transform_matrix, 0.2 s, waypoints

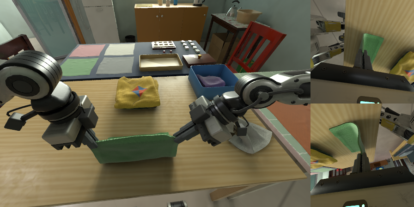R 290 -92 914, -3 66 -75, -100 2 5, 3. L 296 144 917, -6 -10 -99, 100 -2 -5, 3. Base. Head -6 46. Camera 120 -8 1233, 69 -7 -72, -10 -99 0
right matrix: -0.049 -0.998 -0.025 0.290 -0.749 0.020 0.662 -0.092 -0.661 0.051 -0.749 0.914; gripper: 0.003
left matrix: 0.011 0.998 -0.055 0.296 0.995 -0.017 -0.102 0.144 -0.103 -0.054 -0.993 0.917; gripper: 0.003
base: 0.000 0.000 0.000
head: -0.101 0.798

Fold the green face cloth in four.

right matrix: -0.083 -0.994 -0.065 0.277 -0.758 0.021 0.652 -0.091 -0.647 0.104 -0.755 0.900; gripper: 0.000
left matrix: 0.006 0.994 -0.107 0.283 0.995 -0.017 -0.102 0.144 -0.104 -0.106 -0.989 0.903; gripper: 0.000
base: 0.000 0.000 0.001
head: -0.113 0.798
